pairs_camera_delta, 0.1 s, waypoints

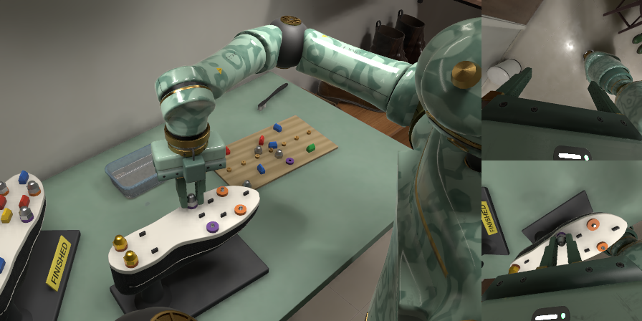R -85 64 843, -2 76 65, 95 -19 25, 18. L 32 452 223, -2 75 66, 23 -63 74, 110. Base. Camera 787, 2 -75 -66

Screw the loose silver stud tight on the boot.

R: position x=-1 y=-2 z=+0 rotation rx=-0.6 ry=+12.7 rz=+10.9 grip=-18 | L: position x=+0 y=+0 z=+0 | base forward=+0 left=+0 turn_left=+0.0
